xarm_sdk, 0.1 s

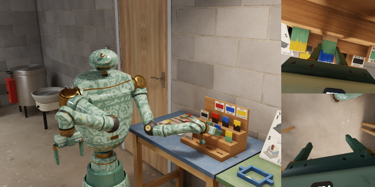R 407 -399 995, 0 0 -100, 0 100 0, 110. L 530 519 904, 2 92 -40, -100 1 -1, 44. Base. Camera 1594 -861 1663, -77 57 -29, 60 80 -3
right.set_servo_cartesian([406.9, -399.1, 994.5, 180.0, 0.0, 180.0])
right.set_gripper_position(850)
left.set_servo_cartesian([529.6, 519.3, 904.1, -178.8, 66.4, -89.7])
left.set_gripper_position(340)
base.move(0.0, 0.0, 0.0)

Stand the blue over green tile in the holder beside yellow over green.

right.set_servo_cartesian([406.8, -399.2, 994.5, 180.0, 0.0, 180.0])
left.set_servo_cartesian([529.8, 519.6, 892.8, -178.8, 66.4, -89.7])
left.set_gripper_position(271)
